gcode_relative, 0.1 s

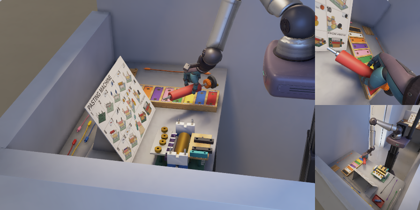R 443 -258 131, 2 1 -100, 68 -74 0, 19, tips 16 25 124, 15 72 125, 6 45 62, -10 43 56, -22 42 51. Base. Camera 221 1437 1156, 18 -82 -54, -98 -20 -3

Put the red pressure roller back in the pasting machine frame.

G91 G1 X-1.1 Y22.8 Z4.9 A0.1 B-0.1 C4.1 S3.4
